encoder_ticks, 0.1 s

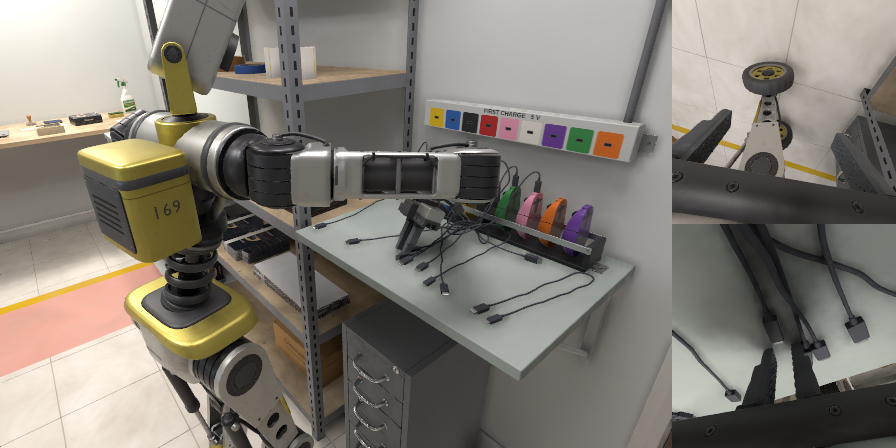R joints 86 50 -102 87 -69 86 64, 409 -236 937, -37 21 -90, -49 -87 0, 18. L joints 23 41 -109 46 -42 27 -133, 145 336 523, -23 -31 -92, 96 -24 -16, 110. Torso joints 467. Base. Camera -333 -665 1408, 68 59 -43, 64 -77 -3
3022,2612,893,3043,1264,3024,2773,18,2314,2509,806,2575,1568,2356,531,110,467,0,0,2048

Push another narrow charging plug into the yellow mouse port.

3019,2618,900,3031,1269,3020,2751,18,2315,2510,806,2575,1568,2355,532,110,467,0,0,2048
